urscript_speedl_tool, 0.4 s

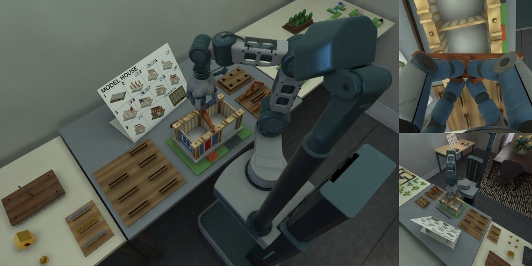R 8 752 652, 1 100 0, -27 1 -96, 11, tips 0 -15 157, 16 0 156, 0 15 157, -15 0 157. Base. Camera 1819, 0 82 57, 100 0 0

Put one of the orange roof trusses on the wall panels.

speedl(in_tool([-0.070, 0.100, 0.069, 0.00, -0.01, -0.42]), a=5)
rq_move(254)
set_thumb([0.000, 0.000, 0.000])
set_index([0.000, 0.000, 0.000])
set_middle([0.000, 0.000, 0.000])
set_ring([0.000, 0.000, 0.000])
set_base([0.000, 0.000, 0.000])
